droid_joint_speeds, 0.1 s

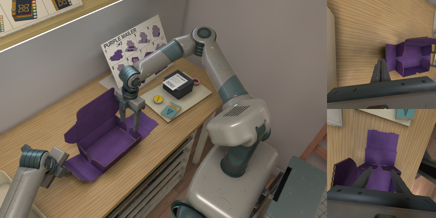R joints 106 37 -109 112 -78 74 -14, 542 -155 82, -4 6 -100, -100 9 4, 69. L joints 79 53 -76 116 91 -73 68, 570 185 81, 12 -40 -91, 10 -91 41, 1. Torso joints 607. Base. Camera 10 509 1097, 33 -60 -73, -81 -57 10

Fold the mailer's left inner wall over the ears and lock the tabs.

[0.00, -0.01, 0.00, 0.00, 0.00, 0.00, 0.01, 0.43, 0.29, -0.39, -0.11, -0.12, 0.06, -0.50, 0.12, 0.76, 0.000, 0.000, 0.000, 0.00]
